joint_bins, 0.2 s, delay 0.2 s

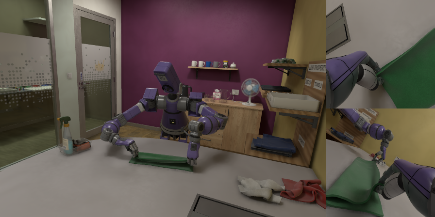R joints 91 41 -50 63 128 -73 -79, 600 -150 49, 2 53 -85, 14 84 53, 0, tips 18 46 122, 20 58 126, 3 52 124, -12 50 121. L joints 113 38 -74 78 74 -89 35, 593 198 49, -48 2 -88, -88 4 48, 0, tips 14 -49 121, 21 -58 126, 4 -54 124, -12 -51 121. Torso joints 278. Base. Camera 1693 223 617, -96 -18 -22, -19 98 4

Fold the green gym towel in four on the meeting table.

133 119 126 109 125 119 120 0 128 128 128 128 128 128 128 128 128 128 128 128 127 122 127 115 128 128 125 0 128 128 128 128 128 128 128 128 128 128 128 128 128 128 128 128
